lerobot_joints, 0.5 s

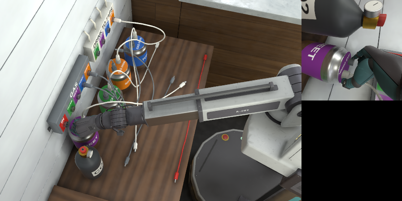R joints -36 79 178 -23 -20 -39, 746 448 949, 76 -22 -61, 28 96 0, 39, tips 17 7 123, 17 90 122, 6 33 79, -8 30 72, -16 30 63. Torso joints 708. Base. Camera 194 771 2155, 26 -42 -87, -85 -53 0
{"j1.pos": -36.2, "j2.pos": 79.2, "j3.pos": 177.6, "j4.pos": -23.3, "j5.pos": -20.2, "j6.pos": -38.7, "grip.pos": 42, "thumb_x.pos": 16.9, "thumb_y.pos": 7.1, "thumb_z.pos": 122.6, "index_x.pos": 17.1, "index_y.pos": 89.7, "index_z.pos": 122.4, "middle_x.pos": 6.4, "middle_y.pos": 32.6, "middle_z.pos": 79.1, "ring_x.pos": -8.0, "ring_y.pos": 29.7, "ring_z.pos": 71.8, "little_x.pos": -16.5, "little_y.pos": 30.0, "little_z.pos": 62.7, "t1.pos": 708.4, "forward.pos": 0.0, "left.pos": 0.0, "turn_left.pos": 0.0}

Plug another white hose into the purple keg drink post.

{"j1.pos": -36.2, "j2.pos": 79.6, "j3.pos": 173.9, "j4.pos": -22.7, "j5.pos": -20.5, "j6.pos": -39.3, "grip.pos": 25, "thumb_x.pos": 18.4, "thumb_y.pos": 52.4, "thumb_z.pos": 109.2, "index_x.pos": 19.7, "index_y.pos": 40.7, "index_z.pos": 114.3, "middle_x.pos": 6.6, "middle_y.pos": 31.1, "middle_z.pos": 72.6, "ring_x.pos": -7.9, "ring_y.pos": 28.0, "ring_z.pos": 65.6, "little_x.pos": -16.1, "little_y.pos": 30.6, "little_z.pos": 59.3, "t1.pos": 708.9, "forward.pos": 0.0, "left.pos": -0.1, "turn_left.pos": 0.0}
